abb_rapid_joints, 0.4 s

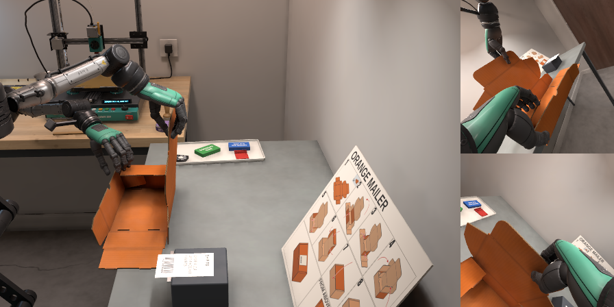R joints 95 30 -88 90 56 -68 56, 598 -41 1098, 11 -1 -99, 98 17 10, 0, tips 14 38 122, 18 51 124, 3 48 123, -13 46 121, -28 61 108. L joints 0 41 -21 126 48 -40 -12, 422 82 940, 31 -31 -90, -63 65 -43, 55, tips 15 -11 124, 21 -81 125, 4 -82 125, -13 -83 121, -28 -85 109. Torso joints 329. Base. Camera 691 -1222 1571, 4 91 -41, 100 -4 -1
T_ROB_R: MoveAbsJ [94.8,30.1,-88.0,90.5,56.1,-68.0,56.4], vmax, fine, tool0;
T_ROB_R: g_MoveTo 0.0;
T_ROB_R: Set_thumb [13.9,38.4,122.3];
T_ROB_R: Set_index [18.2,51.2,123.7];
T_ROB_R: Set_middle [3.3,48.3,123.5];
T_ROB_R: Set_ring [-12.9,45.7,120.7];
T_ROB_R: Set_little [-27.9,60.9,108.4];
T_ROB_L: MoveAbsJ [-0.1,40.9,-20.8,125.6,48.3,-40.4,-12.3], vmax, fine, tool0;
T_ROB_L: g_MoveTo 55.3;
T_ROB_L: Set_thumb [15.1,-11.3,124.4];
T_ROB_L: Set_index [21.4,-81.1,125.3];
T_ROB_L: Set_middle [3.9,-82.0,124.9];
T_ROB_L: Set_ring [-12.6,-82.5,121.3];
T_ROB_L: Set_little [-27.9,-85.2,109.4];
Set_torso [329.1];
Set_base [0.0,0.0,0.0];

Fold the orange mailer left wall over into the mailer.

T_ROB_R: MoveAbsJ [94.4,30.0,-88.3,90.2,55.8,-67.9,56.6], vmax, fine, tool0;
T_ROB_R: Set_thumb [11.3,67.9,106.9];
T_ROB_R: Set_index [19.7,35.8,116.3];
T_ROB_R: Set_middle [5.3,37.3,117.5];
T_ROB_R: Set_ring [-11.1,39.9,117.7];
T_ROB_R: Set_little [-26.9,61.7,108.9];
T_ROB_L: MoveAbsJ [4.7,39.5,-22.8,121.4,49.6,-42.2,-13.3], vmax, fine, tool0;
T_ROB_L: g_MoveTo 55.8;
T_ROB_L: Set_thumb [15.1,-12.1,124.3];
T_ROB_L: Set_index [21.3,-81.7,125.3];
T_ROB_L: Set_middle [3.5,-82.8,125.3];
T_ROB_L: Set_ring [-12.6,-83.3,121.3];
